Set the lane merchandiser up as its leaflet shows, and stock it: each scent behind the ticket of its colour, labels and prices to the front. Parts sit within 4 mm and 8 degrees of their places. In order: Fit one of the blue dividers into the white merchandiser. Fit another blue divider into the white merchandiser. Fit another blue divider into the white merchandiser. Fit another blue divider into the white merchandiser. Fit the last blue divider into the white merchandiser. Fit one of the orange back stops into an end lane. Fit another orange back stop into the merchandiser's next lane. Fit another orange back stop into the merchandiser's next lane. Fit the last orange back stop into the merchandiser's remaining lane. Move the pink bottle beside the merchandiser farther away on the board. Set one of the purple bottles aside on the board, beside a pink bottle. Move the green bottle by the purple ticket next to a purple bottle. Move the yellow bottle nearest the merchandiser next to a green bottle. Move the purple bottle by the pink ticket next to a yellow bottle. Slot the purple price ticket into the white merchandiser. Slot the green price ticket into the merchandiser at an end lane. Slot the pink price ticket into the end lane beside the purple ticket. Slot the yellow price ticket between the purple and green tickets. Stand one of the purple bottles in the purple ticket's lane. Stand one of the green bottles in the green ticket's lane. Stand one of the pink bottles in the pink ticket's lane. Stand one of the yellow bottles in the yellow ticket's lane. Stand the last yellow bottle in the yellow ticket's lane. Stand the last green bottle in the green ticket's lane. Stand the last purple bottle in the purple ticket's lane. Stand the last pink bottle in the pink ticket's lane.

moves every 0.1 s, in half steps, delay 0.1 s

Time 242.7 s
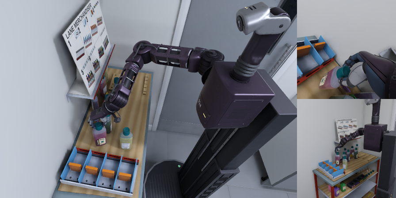C547 R464690377499600500401499486028t513518604i520558605m506558605r491535547l482535543e512623440

R536498509498474499500
R537498512500474500500
R537498515500476500500
R537498518500476500500e520486532
R536498522500476500500
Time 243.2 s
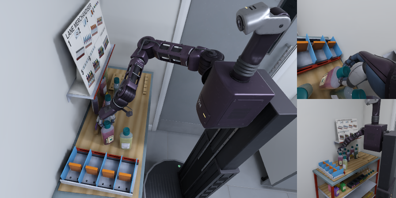C547 R473690380499600500407499463028t513518604i520558605m506558605r491535547l482535543e517621450

R535496527501476498500
R535496529501476498500
R537496531500476500500
R538498539500478500500
R536500548500482500500
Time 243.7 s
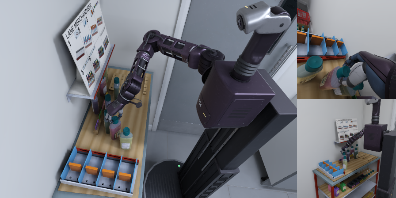C547 R483690389499600500418499443028t513518604i520558605m506558605r491535547l482535543e525618460

R531498554500488500500
R525498557500494500500
R520498561
R514498561e544480531
R514500561501502498500
